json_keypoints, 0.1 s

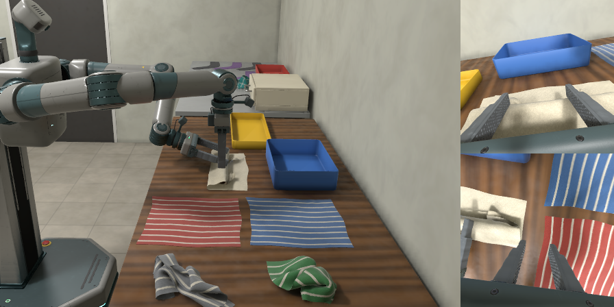R 759 -309 128, 0 0 -100, -1 -100 0, 45. L 773 -75 50, 95 -1 -32, -2 -100 0, 109. Base. Camera 753 -1606 676, 2 93 -37, 100 -2 2
{"right": {"points": [759.0, -309.1, 248.0, 759.8, -276.5, 128.1, 759.2, -341.4, 128.0]}, "left": {"points": [659.2, -72.8, 88.2, 771.8, -139.2, 49.6, 773.8, -9.9, 49.6]}, "base": [0.0, 0.0, 0.000]}

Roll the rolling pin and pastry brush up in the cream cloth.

{"right": {"points": [759.0, -309.0, 248.0, 759.7, -276.5, 128.0, 759.2, -341.3, 128.0]}, "left": {"points": [659.9, -72.8, 86.1, 772.5, -139.1, 47.5, 774.5, -9.9, 47.5]}, "base": [0.0, 0.2, 0.000]}
